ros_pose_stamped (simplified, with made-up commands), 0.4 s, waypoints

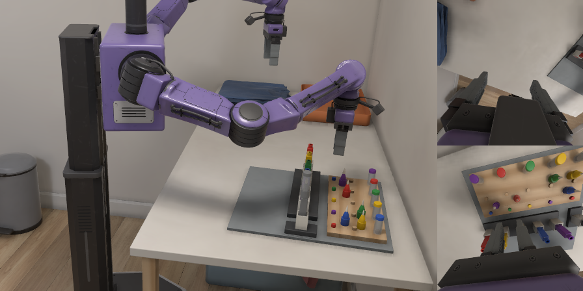R 616 -219 954, -1 1 -100, -31 -95 0, 28. L 501 242 1102, 0 0 -100, 0 -100 0, 94. Base. Camera 115 -1522 1506, 11 92 -38, 99 -11 4
right_pose: {position: {x: 0.6156, y: -0.2192, z: 0.9538}, orientation: {x: -0.987, y: 0.158, z: 0.005, w: 0.003}}
right_gripper: {position: 0.0279}
left_pose: {position: {x: 0.5009, y: 0.2415, z: 1.1023}, orientation: {x: -1.000, y: 0.000, z: 0.000, w: 0.000}}
left_gripper: {position: 0.0940}
base: {forward: 0.0000, left: 0.0000, turn_left: 0.000}

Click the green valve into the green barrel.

right_pose: {position: {x: 0.6159, y: -0.2193, z: 0.8738}, orientation: {x: -0.987, y: 0.158, z: 0.001, w: 0.003}}
left_pose: {position: {x: 0.5014, y: 0.2414, z: 1.1020}, orientation: {x: -1.000, y: 0.000, z: 0.000, w: 0.000}}
base: {forward: 0.0001, left: 0.0000, turn_left: 0.000}
